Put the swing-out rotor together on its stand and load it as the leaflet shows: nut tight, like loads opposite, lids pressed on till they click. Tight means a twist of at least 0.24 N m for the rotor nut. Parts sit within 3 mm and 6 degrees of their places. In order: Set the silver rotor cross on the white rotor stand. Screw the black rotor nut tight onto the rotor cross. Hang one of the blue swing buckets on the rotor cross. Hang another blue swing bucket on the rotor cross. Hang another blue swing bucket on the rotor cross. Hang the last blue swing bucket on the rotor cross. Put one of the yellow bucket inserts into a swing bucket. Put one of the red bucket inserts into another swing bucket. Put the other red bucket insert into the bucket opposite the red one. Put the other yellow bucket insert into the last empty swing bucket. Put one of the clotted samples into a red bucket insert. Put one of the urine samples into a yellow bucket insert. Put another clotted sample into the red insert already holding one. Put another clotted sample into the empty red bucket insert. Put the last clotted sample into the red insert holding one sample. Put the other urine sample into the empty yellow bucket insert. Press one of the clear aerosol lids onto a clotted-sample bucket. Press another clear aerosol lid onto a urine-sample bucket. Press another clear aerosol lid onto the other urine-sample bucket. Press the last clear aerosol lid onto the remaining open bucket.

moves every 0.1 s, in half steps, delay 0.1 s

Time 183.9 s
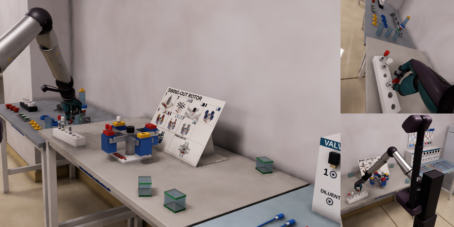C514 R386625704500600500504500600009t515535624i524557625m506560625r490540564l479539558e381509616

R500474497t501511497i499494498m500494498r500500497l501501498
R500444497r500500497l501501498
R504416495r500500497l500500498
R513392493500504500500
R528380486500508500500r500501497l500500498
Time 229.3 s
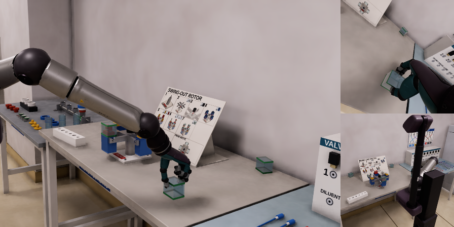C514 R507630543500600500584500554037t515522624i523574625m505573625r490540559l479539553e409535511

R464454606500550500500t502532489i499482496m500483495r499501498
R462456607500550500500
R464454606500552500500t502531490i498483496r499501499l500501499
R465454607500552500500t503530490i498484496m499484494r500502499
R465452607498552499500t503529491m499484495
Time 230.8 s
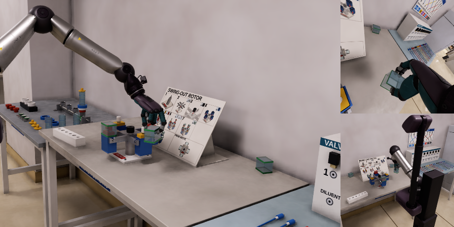C514 R487604606501600500589500455037t515521624i524573625m507574625r490543556l478542551e384508613

R466460610499552502500
R464464606499550502500
R466470600500548500500
R472488582500540500500
R478506561500530500500
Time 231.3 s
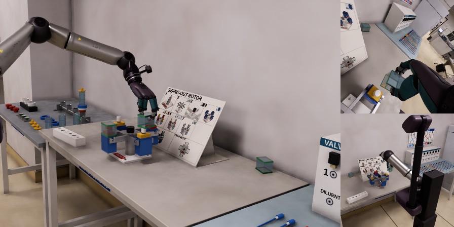C514 R480596628501600500568499427037t515521624i524573625m507574625r490543556l478542551e377518625

R487518536
R492520517
R496514505
hold
Rt504530491i498485497m499484495
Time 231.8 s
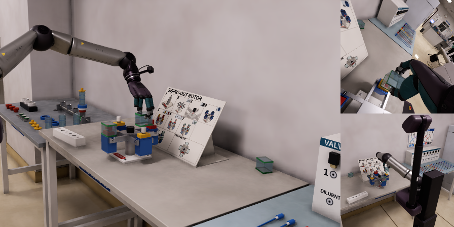C514 R478599637501600499558499418037t515521624i524573625m507574625r490543556l478542551e378525628

R500500497
hold
hold
R500500497500502500500
Rt503529491m499485495
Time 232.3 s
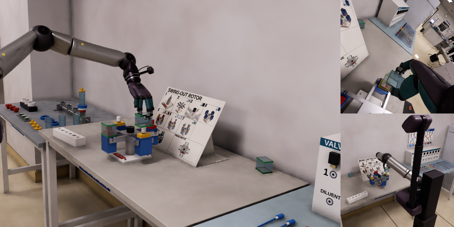C514 R478599637500600499558499418037t516521624i524573625m507573625r490543556l478542551e378525628

R500498497
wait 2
Rt502530490i498484496
hold
R501500493
Rt502531490i499483496m500484495
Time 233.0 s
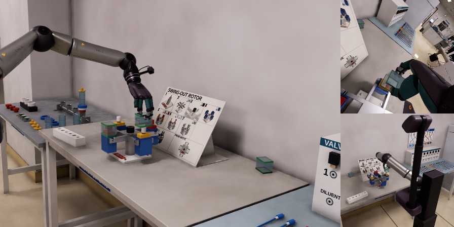C514 R478599637501600499557499418037t516521624i523573625m506573625r490543556l478542551e378525628

Rt502532489
R501498496m499483494
hold
Rt503531490m499484494
hold
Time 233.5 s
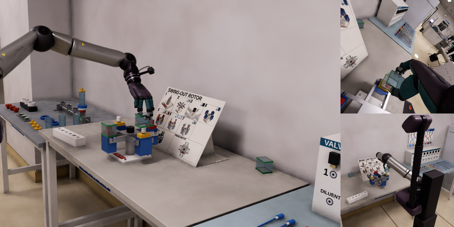C514 R478599636500600499557499418037t515521624i524573625m506573625r490543556l478542551e379525628

hold
R498506499500498500500
R498518499
R498538499
R498556499
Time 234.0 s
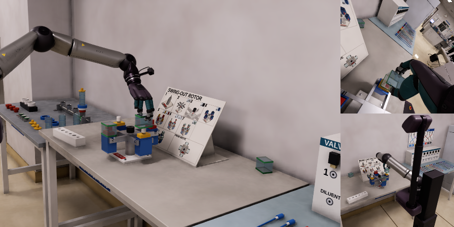C514 R478601636500600499558499418037t515521624i524573625m506573625r490543556l478542551e379525628

R498560499
R500552497
R500538497
R498528496
R500518497t502530490i498484496m500484495
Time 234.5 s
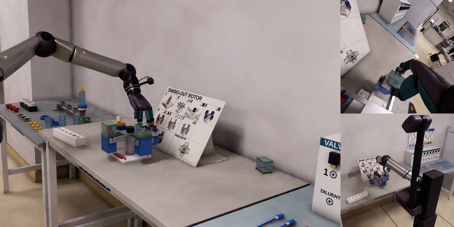C514 R478611637500600499558499418037t515521624i524573625m506573625r490543556l478542551e380530629

R500512497
hold
Rt502532490i498483496m499484495
Rt503533489
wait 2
Rt501519495i499490498m500491497
R498502499t500502500i500499500m500499500
R498500499t500498500i500502500m500502500
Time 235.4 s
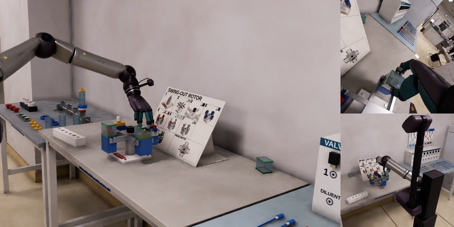C514 R478612637501600499558499418038t515521624i523573625m507573625r490543556l478542551e380532630

R497498498t500497500i500504500m500504500
R497490498t500491500i500509500m500509500r500499502l500499501
R498478496i500508500m500508500r500498504l501498503
R495454494t500495500i501503500m500503500r500497505l501498506
R486430489t500499500r500499506l500499504
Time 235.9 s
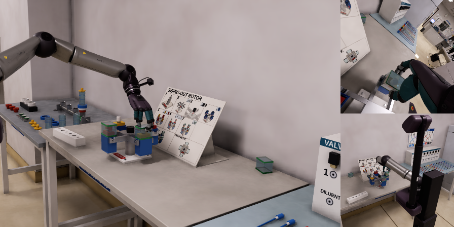C514 R478611637500600499558499418056t515511624i523582625m507582625r490542559l478540553e380531630

R469406481t500501500l500500502
R450394469r500501503l500500502
R435388460r500500502
R426392455r500500502
R430406456l501500501
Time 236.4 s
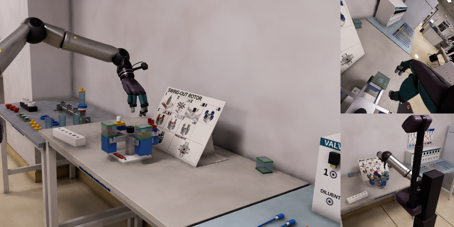C514 R470592632501600500558499419054t515512624i524581625m507581625r490541564l478540558e371518627

R443424463r500499501
R461448472l500500501
R477470484
R489486491l500499501
hold
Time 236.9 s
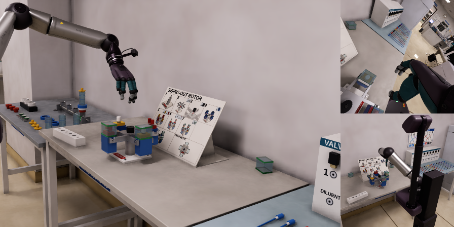C514 R461580627501600500558499419054t515512624i524581625m507581625r490540566l478540559e360505623

hold
hold
B503499500
B510498500
B520497499
B531495499
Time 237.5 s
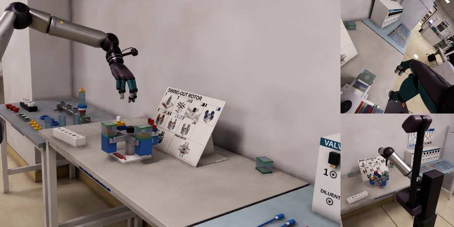C514 R462579627501600499558499418054t515512624i524581625m507581625r490540566l478539560e362505623

B541493499
B549492499
B555491499
B559490499
B562489498
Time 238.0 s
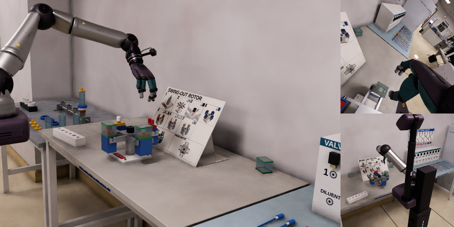C514 R483580637501600499558499418054t515512624i524581625m507581625r490540566l478539560e382505633

B564489498
B564490498
B561490499
B556491499
B550491499
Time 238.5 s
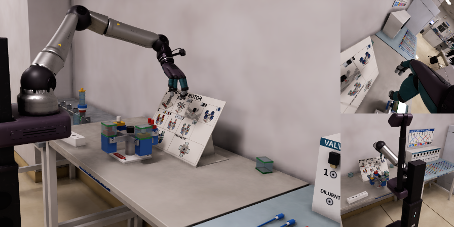C514 R514580651500600499557499418054t515512624i524581625m507581625r490540566l478539560e413505648

B542493498
B534494499
B524496499
B513498500
hold
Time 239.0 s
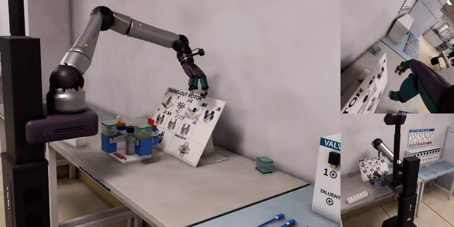C514 R534580659500600499557499418054t515512624i524581625m507581625r490540566l478539560e433504656

hold
hold
hold
hold
hold
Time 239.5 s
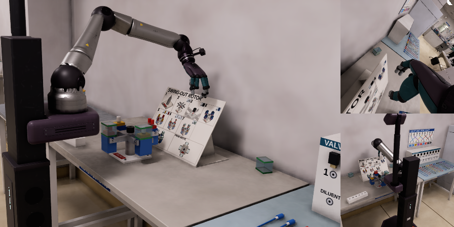C514 R534580660501600499557499418054t515512624i524581625m507581625r490540566l478539560e434505657

hold
R505498494500496500500
R513496490500492500500
R533490480500482500500
R551486468500472500500
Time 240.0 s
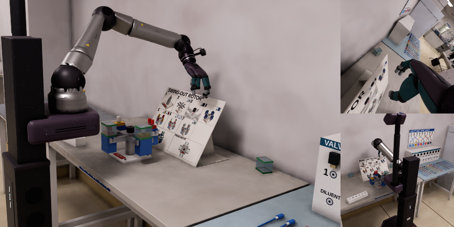C514 R536580659500600499559499419054t515512624i524581625m507581625r490540566l478539560e434504657

R570482460500462500500
R582480454501456498500
R587480450501452498500
R590482447501452498500
R590486447501450498500
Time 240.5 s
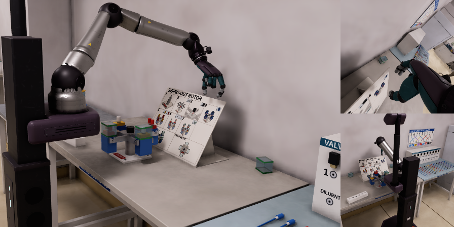C514 R550576652500600499578499438054t515512624i524581625m507581625r490540566l478539560e442501650

R591490448501450498500
R591492448501450498500
R591496448501450498500
R592502447500450500500
R591508448500450500500
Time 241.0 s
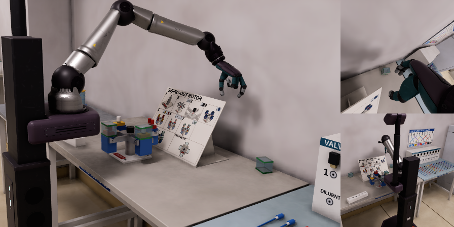C514 R568575642500600499594500467054t515512624i524581625m507581625r490540566l478539560e455498638

R590516450501452498500
R584530451503454500500
R576554455503458500500
R567580460503462500500
R558604466501468498500
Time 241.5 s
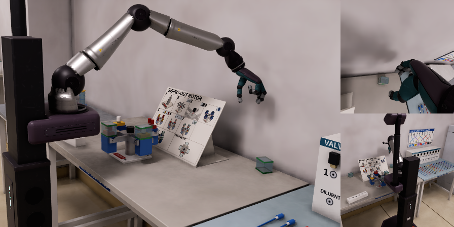C514 R585581633500600499600500498054t515512624i524581625m507581625r490540566l478539560e472503622

R553620470501470498500
R552630471501472498500
R549634472501472498500
R548634473501474498500
R542630474503476500500
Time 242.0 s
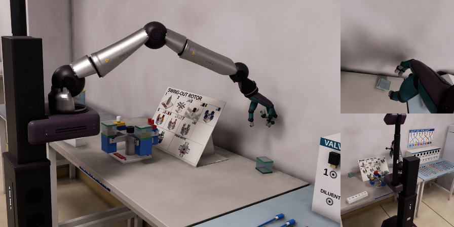C514 R596605627500600499598500519054t515512624i524581625m507581625r490540566l478539560e487518611

R533618480503482500500
R524602485501486498500
R513572492501492498500
R505546496
hold
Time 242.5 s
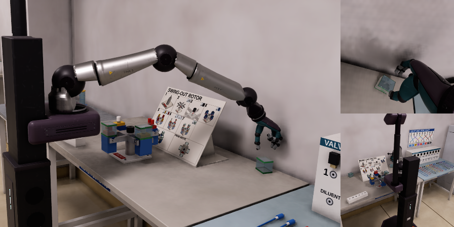C514 R603626624500600500595500530054t515512624i524581625m507581625r490540566l478539560e496537603

R498510499
hold
hold
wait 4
R493498502
hold
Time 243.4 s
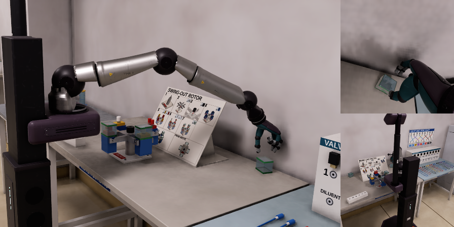C514 R603628624500600500595500530054t515512624i524581625m507581625r490540566l478539560e497540602

hold
hold
R497498500
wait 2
R497514500
R497530500
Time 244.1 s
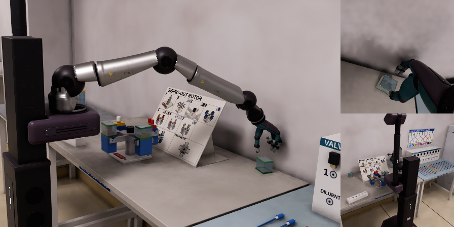C514 R602628624500600500595500530054t515512624i524581625m507581625r490540566l478539560e497539603

R497554500500498500500
R497564500
R497558500
R497540500
R498520499
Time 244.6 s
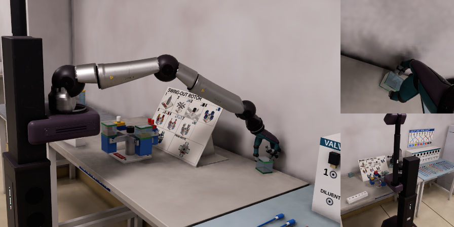C514 R602638625500600500595500531054t515512624i524581625m507581625r490540566l478539560e498546602

hold
hold
hold
hold
Rt500512500i500488500m500488500
R497500500
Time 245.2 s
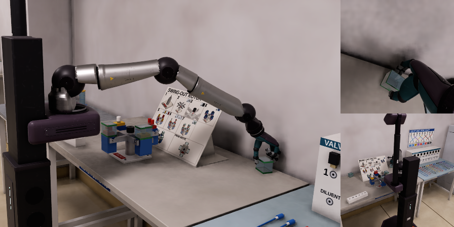C514 R602640625500600500595500531053t515512624i524581625m507581625r490540566l478539560e498548602

Rt500501500i500499500m500499500
R497502500t501510498i499497499m499497498r500500499l501500499
Rt502525494i498490498m499491497r500500497l501500497
Rt504536488i498482496m499483494
R498490499t503534489r500500497l501500497
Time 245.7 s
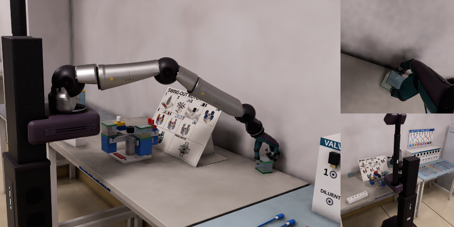C514 R602640625500600500595500531038t515521624i523574625m506574625r490540564l479539558e498549602

R498476499t503535488i498480495m500482494r500500497l501501497
R498444499
R497414500r500500497l500500498
R496384499i498481495r500500497l500500498
R497364500
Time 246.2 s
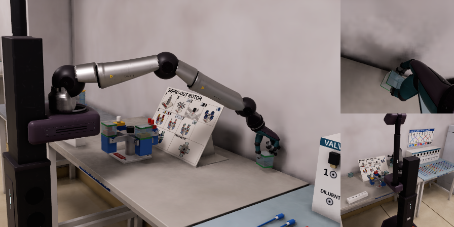C514 R602632625500600500595500531037t514521624i523573625m507573625r490540560l479539554e498544602

R497352500
R494348501t504534488i499482495r500501499l500501499
R486354502499502502500
R473368502499504502500
R442398507500508500500t504533489i497483496m499484495r499501499l500501499
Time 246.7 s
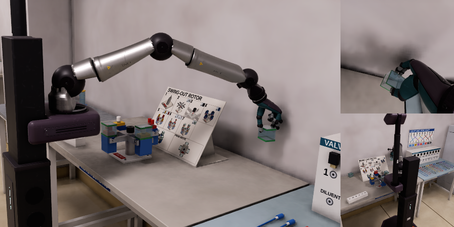C514 R602604625500600500595500530037t514521624i525573625m507573625r491540558l479541552e493527602

R412430511500512500500
R381460515500518500500t504532489i498484496r499501499l500501499
R361482515500520500500t504531490r500502499
R350492517500522500500
R346498515500522500500t503531490
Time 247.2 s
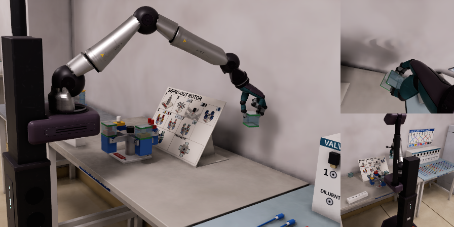C514 R583593627501600500598499521037t515521624i524573625m507573625r490542556l478542551e479505607

R345498516499522502500
R345500516499524502500
R345500516499524502500
R345500516499524502500
R347500517502526501500
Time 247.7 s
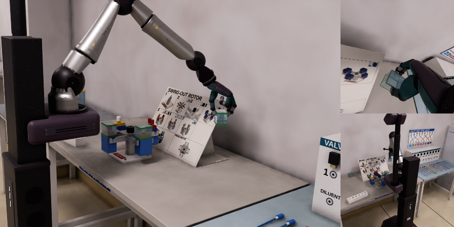C514 R552593631501600500600499505037t515521624i524573625m507573625r490543556l478542551e457489617

R348498519502528501500
R350498520500530500500
R350498520499530502500
R352498521499530502500e358498553
R352498521499530502500t503530490i498484496m499485495e356500535
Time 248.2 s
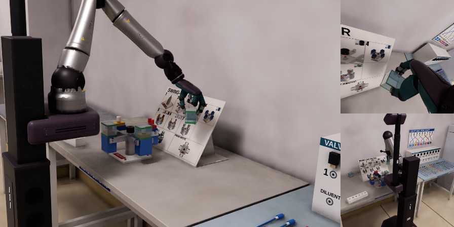C514 R523593635500600500599500486037t515521624i524573625m507573625r490543556l478542551e431483631

R352498524499532502500e351508528
R352500527499534502500e345520526
R355498536498538499500e342532524
R356498545498542499500e344540518
R359496554498544499500t503531490m499484495e351546508
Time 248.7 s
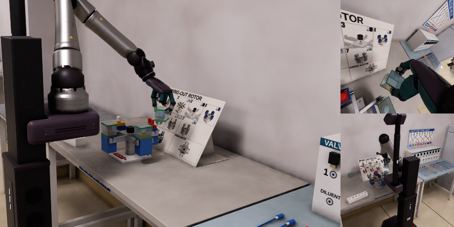C514 R494593641500600500593500464037t515521624i524573625m507573625r490543556l478542551e401485638

R362496561500544500500
R370498573500542500500
R380498587499542502500
R389498601499540502500
R397498613499538502500
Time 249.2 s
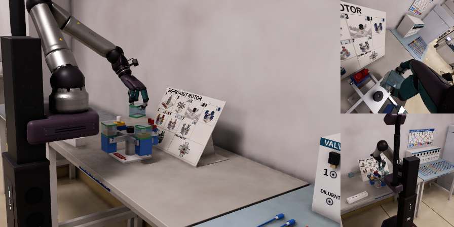C514 R468593654501600500579500438037t515521624i524573625m507573625r490543556l478542551e376495638

R402502617499536502500
R409506614499534502500
R424520598499530502500
R441530576500522503500
R461534548502514501500
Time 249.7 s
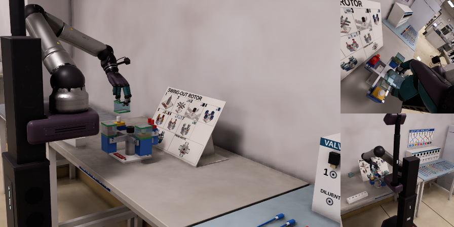C514 R450594675501600500562499421037t515521624i524573625m507573625r490543556l478542551e367505644

R478530526
R492520511
hold
R500504500
hold
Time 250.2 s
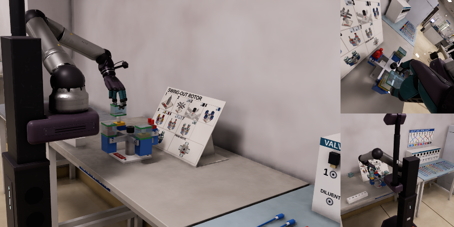C514 R447599680501600500558500419037t515521624i524573625m507573625r490543556l478542551e366510649

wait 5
R502500497
R504500495
hold
hold
hold
R501500496500502500500
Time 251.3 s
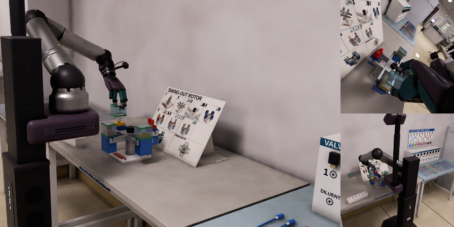C514 R447600680500600500558500419037t515521624i524573625m507573625r490543556l478542551e367510649

R502506491
R502522491
R502540491
R501552496
R501554496
R500546497
